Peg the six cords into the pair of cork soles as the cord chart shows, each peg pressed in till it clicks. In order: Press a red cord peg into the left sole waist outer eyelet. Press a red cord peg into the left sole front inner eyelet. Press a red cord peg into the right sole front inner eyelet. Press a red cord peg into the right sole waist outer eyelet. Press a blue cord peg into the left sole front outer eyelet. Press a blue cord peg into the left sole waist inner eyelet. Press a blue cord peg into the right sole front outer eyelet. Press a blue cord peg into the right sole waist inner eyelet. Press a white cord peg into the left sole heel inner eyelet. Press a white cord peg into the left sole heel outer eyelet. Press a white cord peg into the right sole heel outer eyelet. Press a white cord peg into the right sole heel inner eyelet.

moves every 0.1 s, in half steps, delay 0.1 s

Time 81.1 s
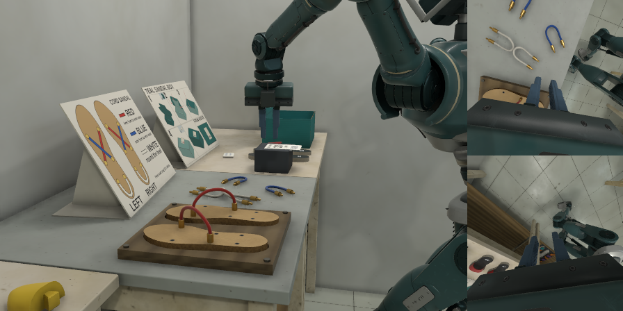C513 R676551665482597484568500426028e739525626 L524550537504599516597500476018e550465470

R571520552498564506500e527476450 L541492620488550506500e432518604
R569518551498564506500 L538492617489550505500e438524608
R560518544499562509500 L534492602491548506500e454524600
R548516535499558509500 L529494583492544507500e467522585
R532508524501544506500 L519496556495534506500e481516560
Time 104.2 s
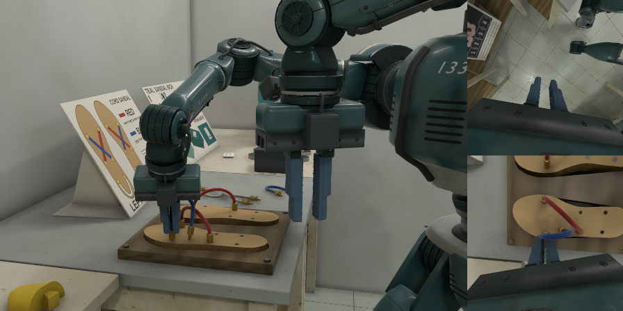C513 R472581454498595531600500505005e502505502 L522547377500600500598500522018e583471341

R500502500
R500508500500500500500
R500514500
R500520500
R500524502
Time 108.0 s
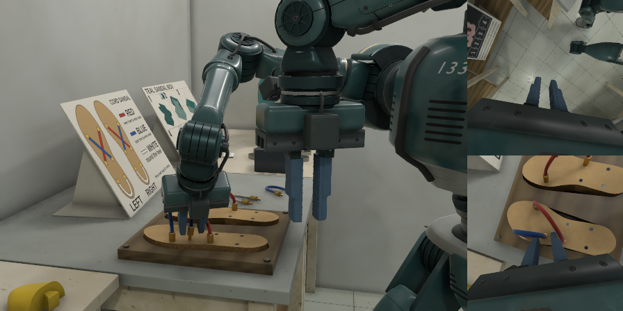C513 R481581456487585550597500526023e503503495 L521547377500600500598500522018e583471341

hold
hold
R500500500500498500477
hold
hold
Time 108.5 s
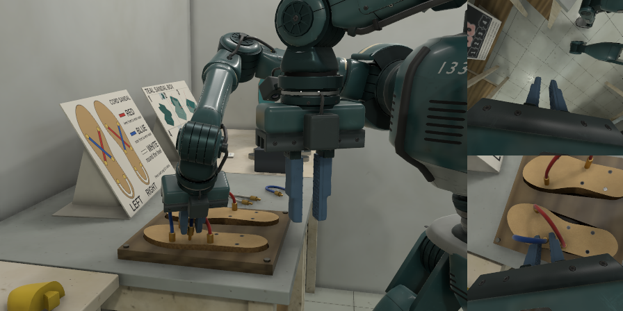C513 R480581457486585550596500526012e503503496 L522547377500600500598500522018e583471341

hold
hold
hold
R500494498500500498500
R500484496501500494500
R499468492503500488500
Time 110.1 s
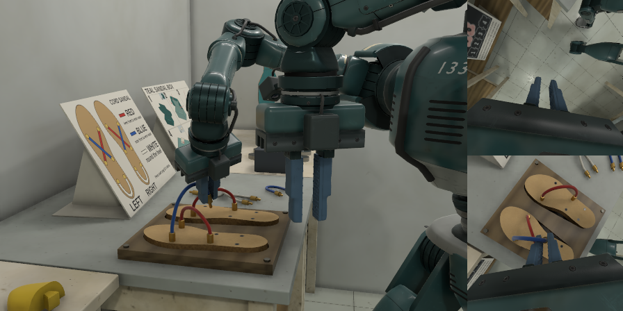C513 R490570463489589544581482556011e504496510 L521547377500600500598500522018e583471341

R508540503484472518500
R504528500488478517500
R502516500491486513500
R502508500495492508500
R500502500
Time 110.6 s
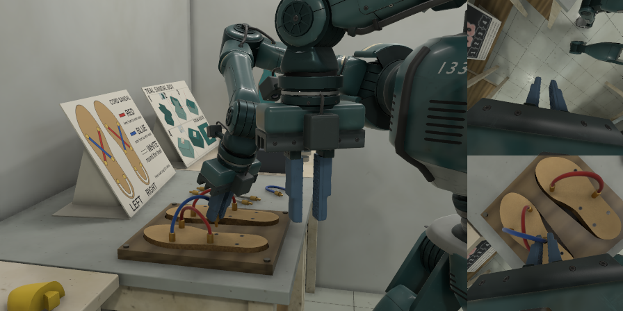C513 R491578464470591529569500572011e505498516 L522547377500600500598500522018e583471341

R500500500500500500500
hold
R500500500
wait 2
R500504498504500504500
R500508498505500507500
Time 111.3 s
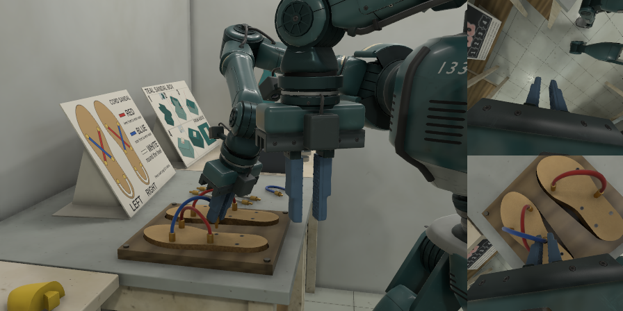C513 R491579464469590529569500573011e505498516 L521547377500600500598500522018e583471341

R500510500
R500512500
R500512500
R500512500
R500510500
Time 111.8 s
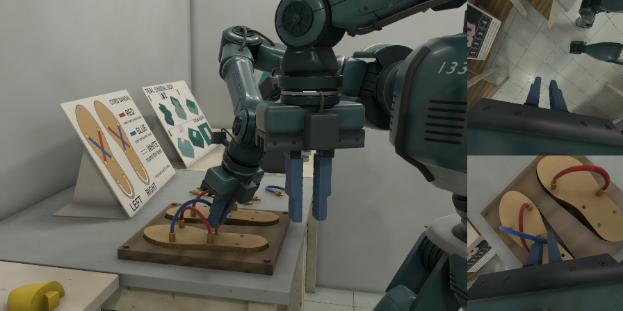C513 R491581464466589531569500573011e504499514 L521547377500600500598500522018e583471341

R500510500
hold
R500506500500500500500
hold
hold
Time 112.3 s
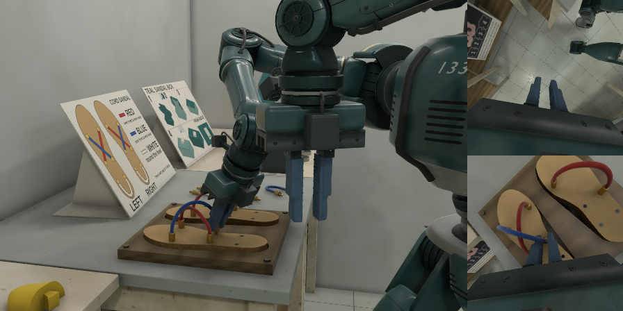C513 R491583464466589532569500573011e504500513 L522547377500600500598500522018e583471341

R500510500
R500518500
R502522500498500498500
R502526500
R502530500496500496500
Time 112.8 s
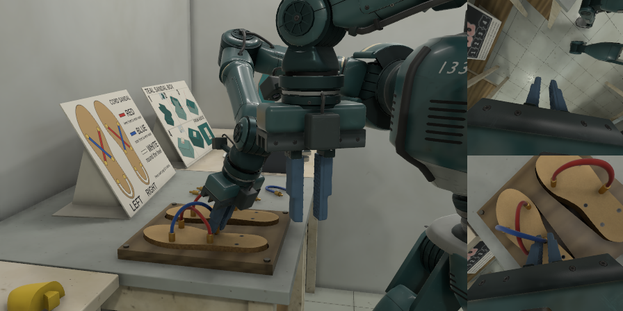C513 R491584464466588532569501573011e503501513 L522547377500600500598500522018e583471341

R502528498497500494500
R502528498
hold
hold
R502526500496498496500
hold
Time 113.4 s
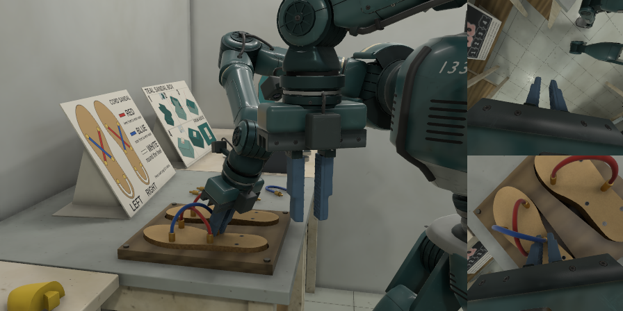C513 R491585464467589531569501572011e503502513 L522547377500600500598500522018e583471341

hold
R502518498
R502510498
R502504498
R502500498498500496510
R502498498498500498507
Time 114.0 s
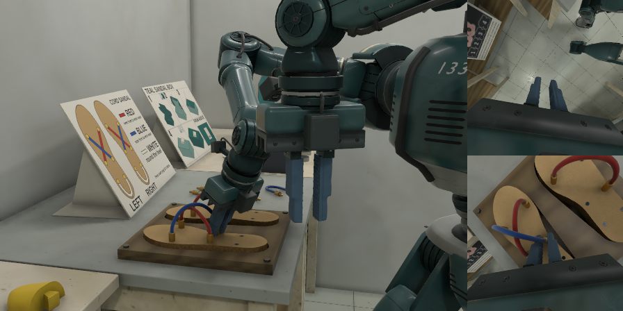C513 R491585464467589531569500573011e503502514 L522547377500600500598500522018e583471341

hold
hold
hold
R507494493
R516484486
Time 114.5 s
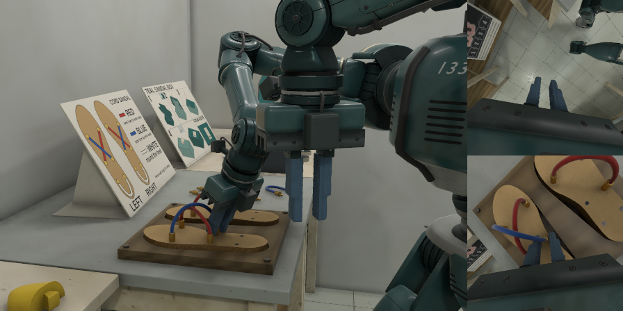C513 R492585464468590530569500573018e504501514 L521547377500600500598500522018e583471341

R534468482496500496500e505476490
R552454486493502491500
R561444515480506480500
R559444549469510468510
R552454576460514461500
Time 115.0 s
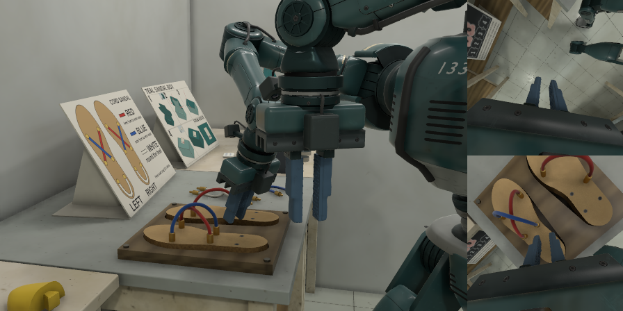C513 R503574463478595521570500571018e508496526 L522547377500600500598500522018e583471340

R545462585456514459500
R540464589454514459500
R539464589452514461500
R540466589450514462500
R539466587450514462500
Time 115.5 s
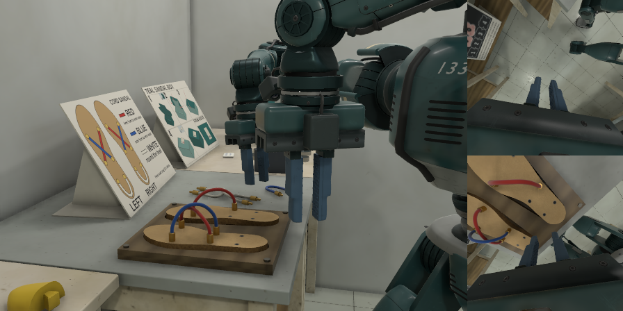C513 R514564486514597481579501562028e538512569 L521547377500600500598500522018e583471340

R534470576450512462500
R527476563452512464500
R519484546461510474500
R513490532474508483500
R506496515487504491500
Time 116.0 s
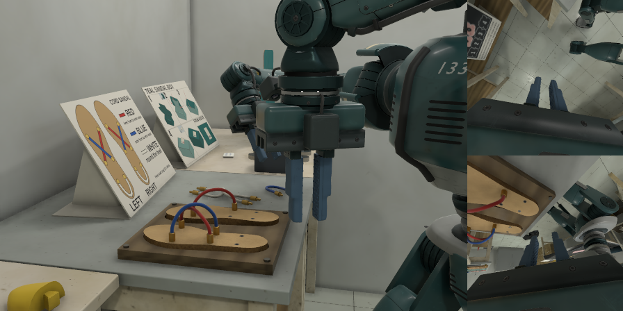C513 R521557503535574442585501553028e563524579 L522547377500600500598500522018e583471340

hold
hold
hold
B499499500
B498496500
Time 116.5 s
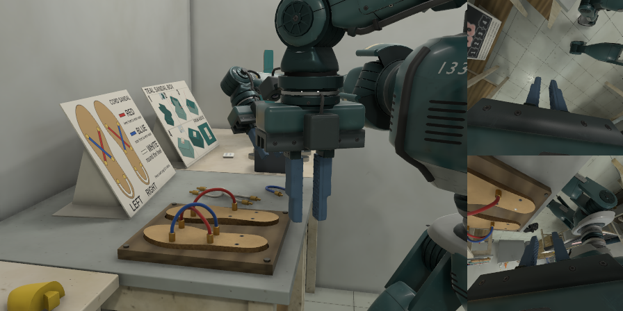C513 R522557504536571440586500552028e564524579 L522547377500600500598500522018e583471341

B495490500
B491484499
B487479499
B485475499
B483471499
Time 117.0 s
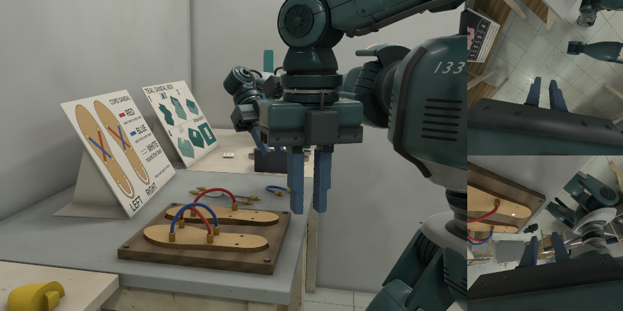C513 R524557514536571440586500552028e567524589 L524547387500600500598500522018e585471350

B481467499
B479464499
B478463499
B478463499
B479464499
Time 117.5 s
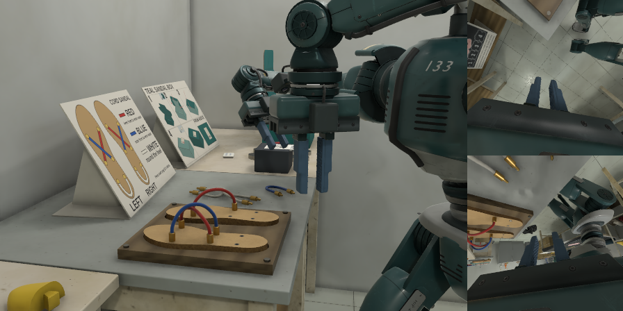C513 R529557535536571439586500551028e572524610 L528547409500600500598500521018e590471372

B479464499
B481466499
B483470499
B485474499
B487479500
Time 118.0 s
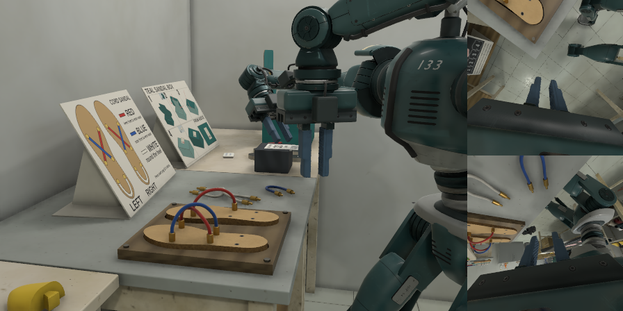C513 R534557555536571439586500551028e577524630 L532547428500600500598500521018e593471391

B490483500
B493488500
hold
hold
hold
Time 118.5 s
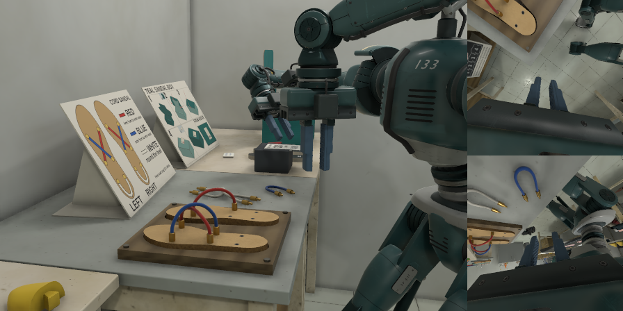C513 R535557561536571439586500551028e578524636 L534547434500600500598500521018e595471397

hold
hold
hold
hold
R500516500
R500536502
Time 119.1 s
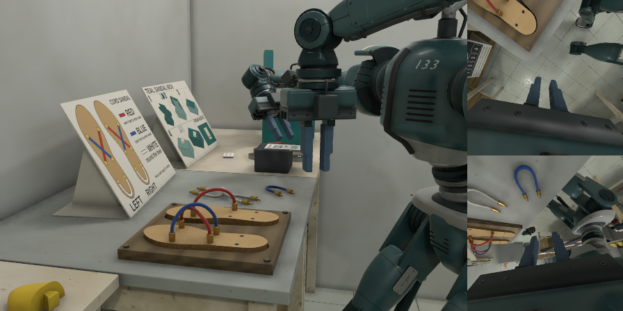C513 R535557560536571439586500551028e578524636 L533547434500600500598500521018e595471397

R500568502500498500500
R500594500
R500598500500498500500
R500586502500498500500
R500562502
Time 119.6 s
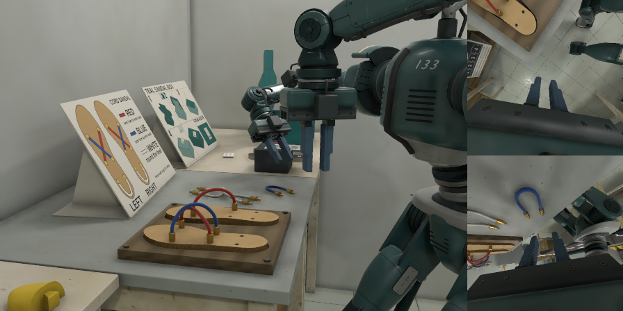C513 R535577561537571440585500552028e575522635 L533547434500600500598500521018e595471397

R500538500
R500516500
hold
hold
hold
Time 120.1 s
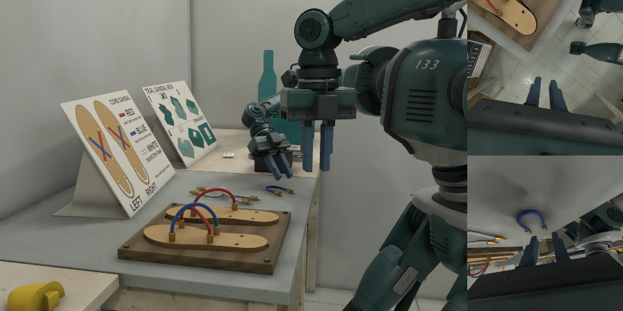C513 R535584561537571440585500552028e573522635 L533547434500600500598500521018e595471397

hold
hold
hold
R498500498
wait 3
R505508494
R507518487
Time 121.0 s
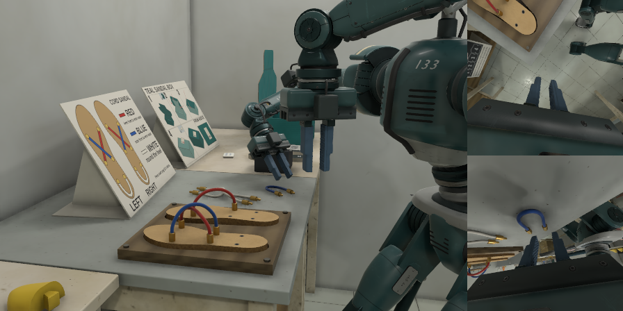C513 R535585561537571440585500552028e573522635 L533547434500600500598500521018e595471397

R512530481500502500500
R512534481500504500500
R510530485
R505520490500502500500
R502510496
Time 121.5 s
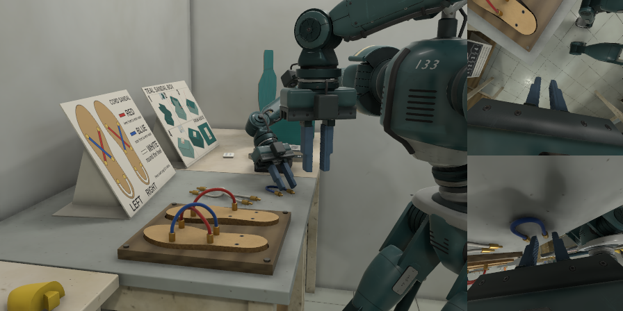C513 R537592556536571439586500551028e570521634 L533547434500600500598500521018e595471397

R500504500
R500502500500500500472
hold
hold
hold
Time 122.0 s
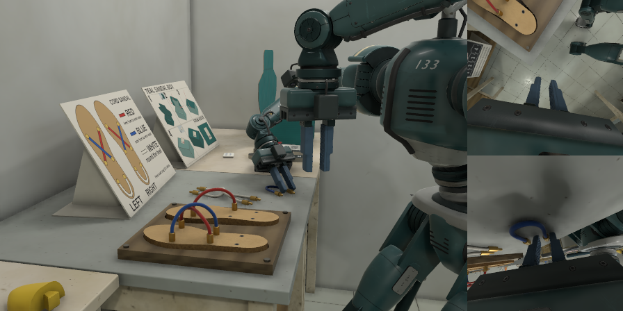C513 R537593556536571439586500550012e570521634 L533547434500600500598500521018e595471397

hold
hold
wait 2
R500494500
R498482500
R494464497502498502500
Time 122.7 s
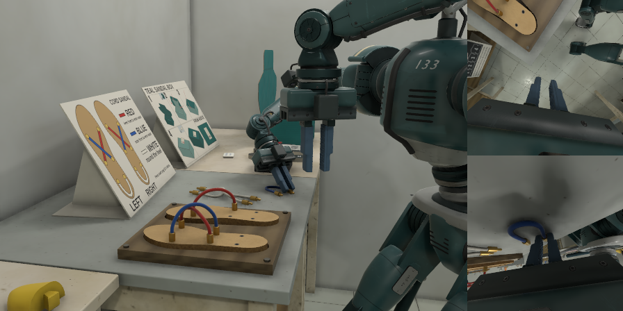C513 R538592556536571439586500551011e570522634 L533547434500600500598500521018e595471397

R493452493504494502500
R485442486509484507500
R478438480517472512500
R476438478522460518500
R474440475526452523500
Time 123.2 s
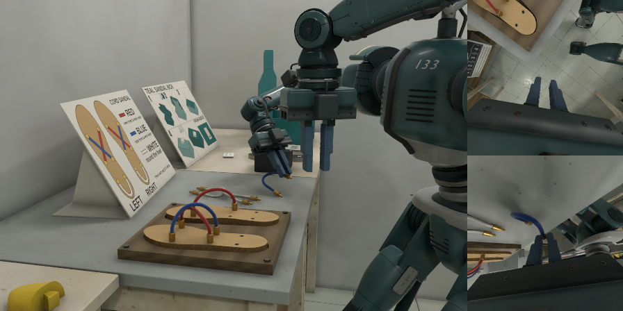C513 R534578553539578451578500563011e562519631 L533547434500600500598500521018e595471397

R469442473527448529500
R465448468525446531500
R461456464521446532500
R458462460517448536500
R454470457512448537500e442456442
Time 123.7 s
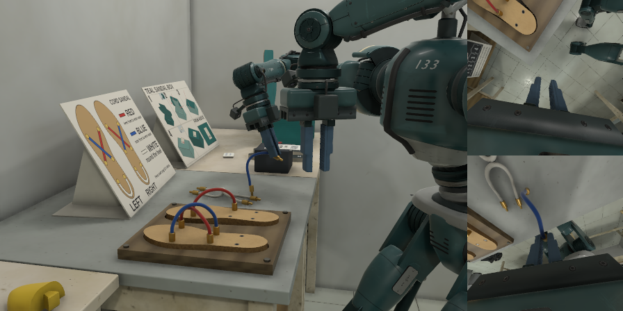C513 R525564544529595488540500592011e541509617 L533547434500600500598500521018e595471397

R452478455508448537500
R448486453506446539500
R446492452502446540500
R448498453498448540500
R448500453494448540500
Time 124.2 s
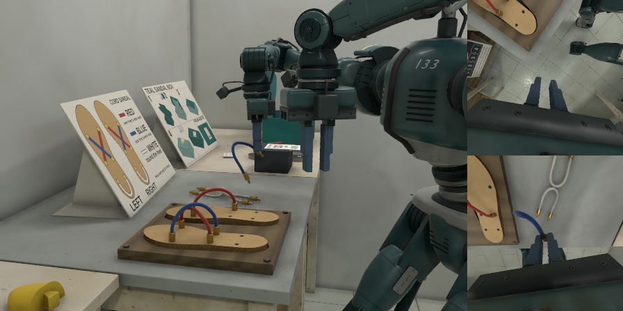C513 R512560532496600500492500600011e531502605 L533547434500600500598500521018e595471397

R449500451490448539500e493500491
R448502453486448537500e500506502
R448502453482448534500e505514513
R448502453478446534500e508524517
R450504453475448532500e512526521
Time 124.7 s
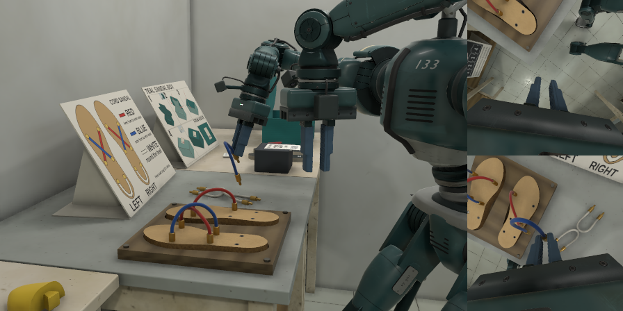C513 R499560519467592479447500585011e530505605 L534547434500600500598500521018e595471397

R450506455473448529500
R454510459471450527500
R459514464472456521500
R467518471478468514500
R474520479487480509500
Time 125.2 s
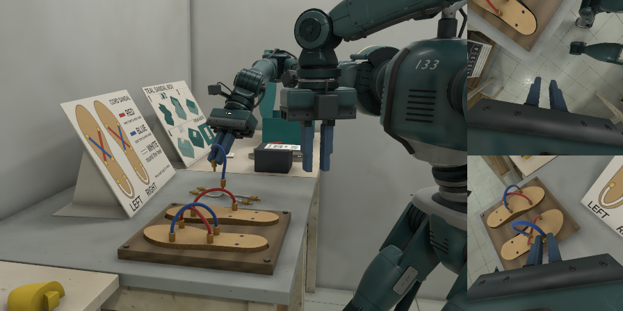C513 R487562508464574443416500554011e532513609 L533547434500600500598500521018e595471397

R485522488
R494522495
R500518498498500500500
R500512500
hold
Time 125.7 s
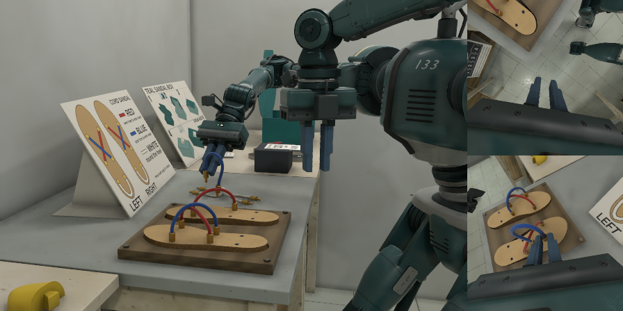C513 R485567505466571438412500548011e531515608 L533547434500600500598500521018e595471397

hold
R500500500
hold
hold
hold
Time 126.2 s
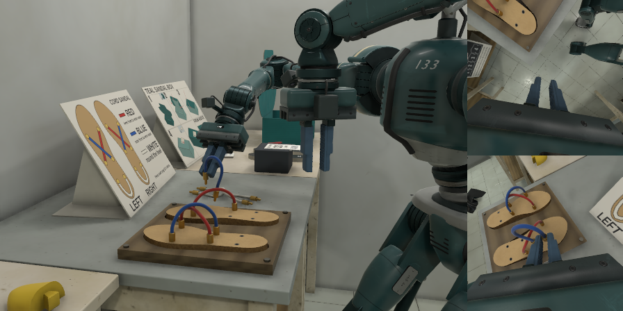C513 R485568505466571438413500548011e531515608 L533547434500600500598500521018e595471397

hold
R502520498
R506540499
R504550498
R502544500
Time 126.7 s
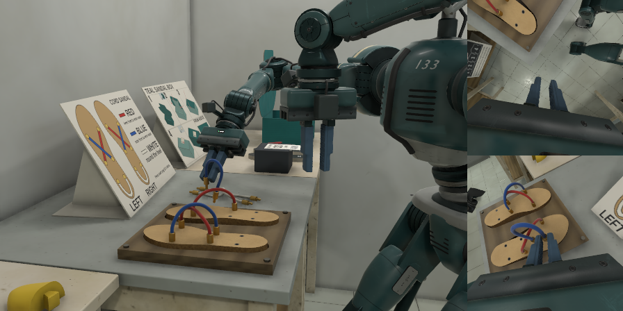C513 R485573505466571438413500548011e531518607 L533547434500600500598500521018e595471397

R500526500
hold
hold
hold
hold
R496504504
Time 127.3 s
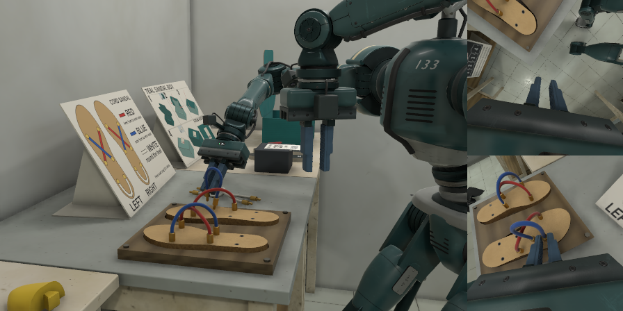C513 R485578505466571438413500548011e530520607 L533547434500600500598500521018e595471397

R491508507
R493514505
R496514502
R500514500
R500512500
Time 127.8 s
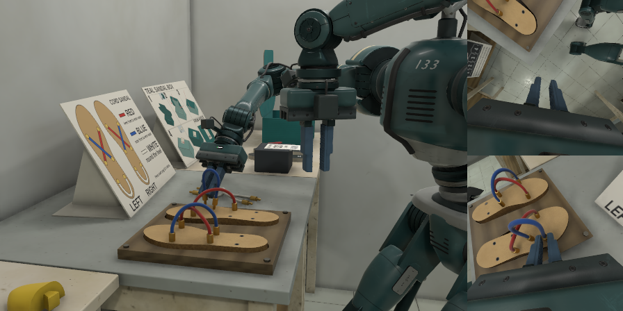C513 R484581506466571438413500548011e530521607 L533547434500600500598500521018e595471397

R500512500
R500510500
hold
hold
hold
R500512500
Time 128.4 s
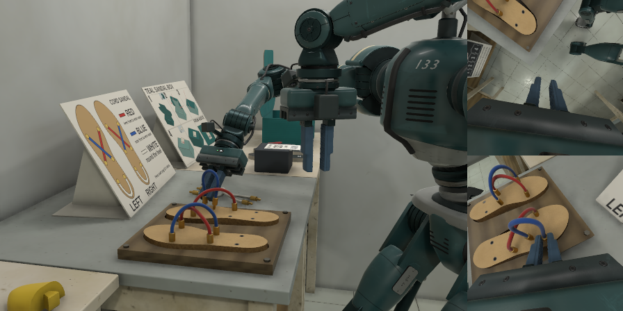C513 R484582506465570438412500548011e530521607 L534547434500600500598500521018e595471397

R500520500502500498500
R500524500
R502528502504500496500
R502534502507500495500
R502538502
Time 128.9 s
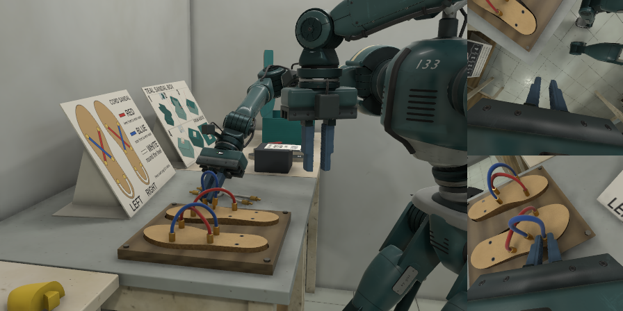C513 R484584506466570438412500548011e530522606 L534547434500600500598500521018e595471397

R502530502e493500491
R502530504507502495500
hold
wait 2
R502520504
R502512504
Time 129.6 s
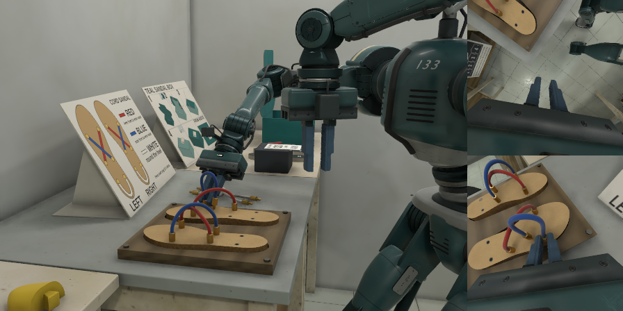C513 R484585506465570438413500548011e530522606 L534547434500600500598500521018e595471397

R502506502
R502502502504500496510
R502500502502500498507
hold
hold
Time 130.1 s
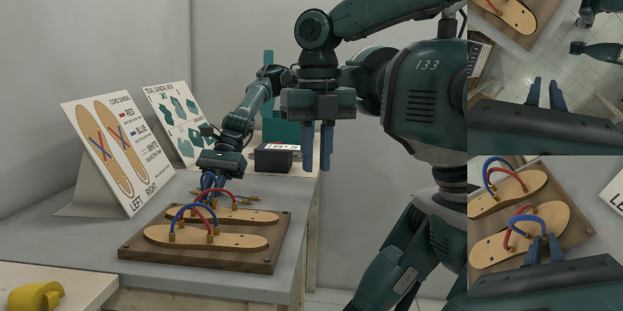C513 R484585506467572440413500548018e529521605 L534547434500600500598500521018e595471397

R500498502
R503494508504504498500
R511488515509508495505
R523478512515512491500
R534476505520518486500
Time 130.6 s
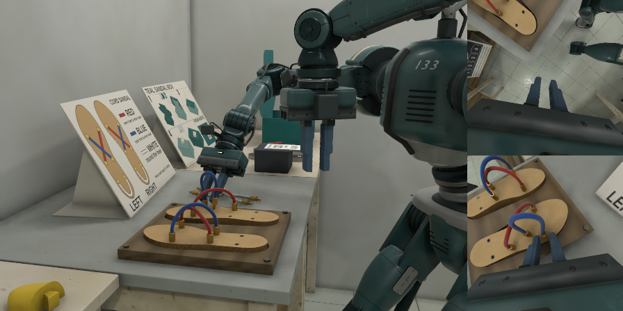C513 R486583508466576444415500552023e530519606 L533547434500600500598500521018e595471397

R535480489524522484500
R533488475522522482500
R519496474517516488500
R506500482511510491500
hold
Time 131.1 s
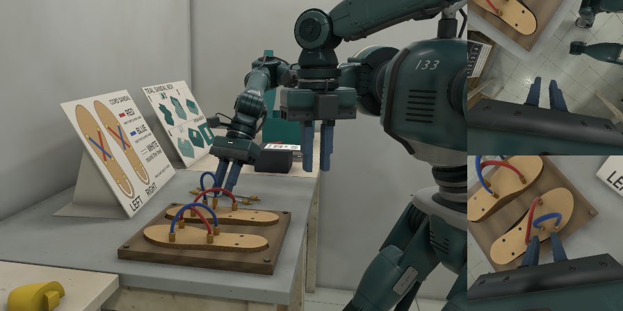C513 R493579504469588464424500565023e523515596 L533547434500600500598500521018e595471397

hold
hold
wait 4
R500502500
hold
R500502500
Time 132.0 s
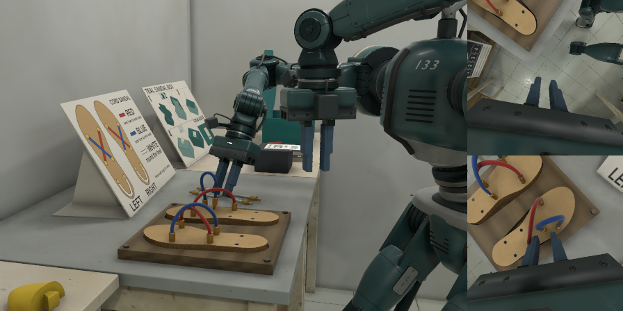C513 R493579504470589465425500566023e523515595 L533547434500600500598500521018e595471397

hold
hold
R491504489507500495500
R484508480511500491500
R480510478511500489500
R484510482511500491500
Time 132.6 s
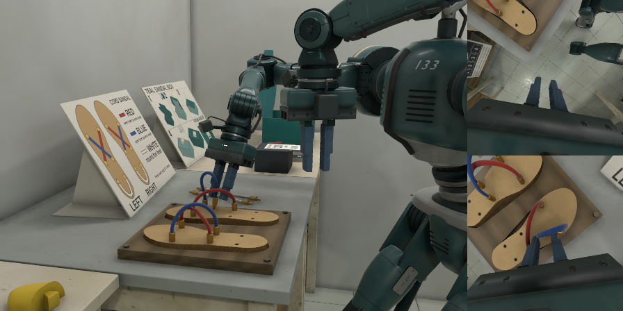C513 R490581501475592471425500566023e520514589 L533547434500600500598500521018e595471397

R491506491507500495500
hold
R500500500
R500500500500500500477
hold
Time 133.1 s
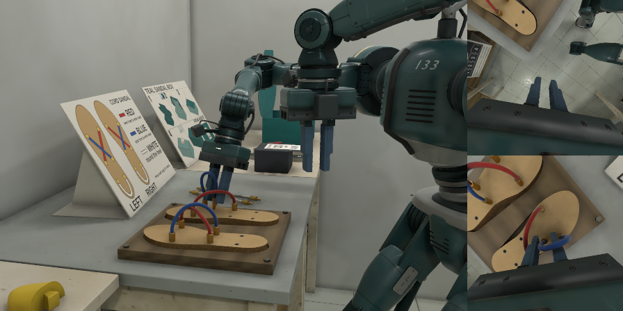C513 R489582500477594474425500566019e519514586 L533547434500600500598500521018e595471397

hold
hold
hold
hold
R502494502
R502484502496500496500
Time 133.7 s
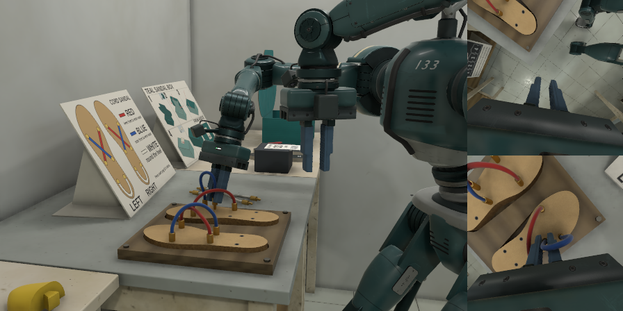C513 R489582500477594474425500566011e519514586 L533547434500600500598500521018e595471397

R504466504491500491500
R503454508485502486500
R505446511481506486500e517484534
R508444505481510484500
R514452483485518486500
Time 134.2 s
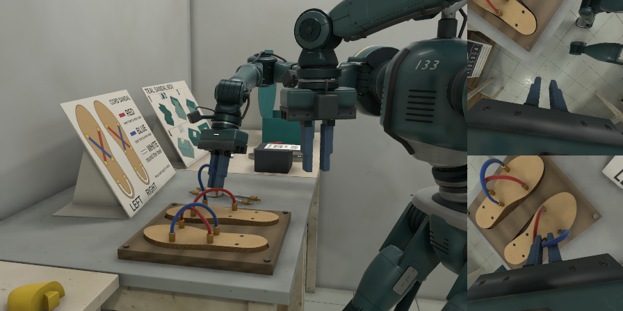C513 R490571501485592464428515568011e522511593 L533547434500600500598500521018e595471397

R516468463491526489500
R521494452497532494500
R523514452500534498500
R522534462509534507500
R519546476517534514500
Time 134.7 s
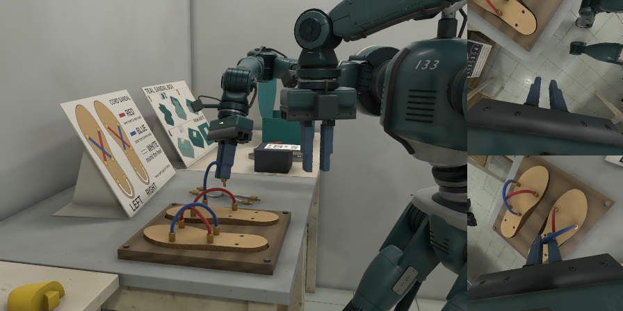C513 R495568492481591463448523583011e519509584 L533547434500600500598500521018e595471397

R512546485520534516500
R505538494518532518500
R502528498515524516500
R502518498513514511500
R500508500507508507500
